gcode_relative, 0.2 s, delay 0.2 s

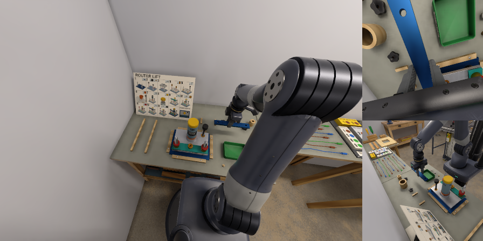R 475 -49 141, 0 0 -100, -100 1 0, 29. Base. Head 9 52. Camera 15 164 707, 61 9 -79, 15 -99 0

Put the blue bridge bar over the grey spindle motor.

G91 G1 X-23.2 Y35.4 Z35.3 A0.0 B0.0 C0.0 S0.0
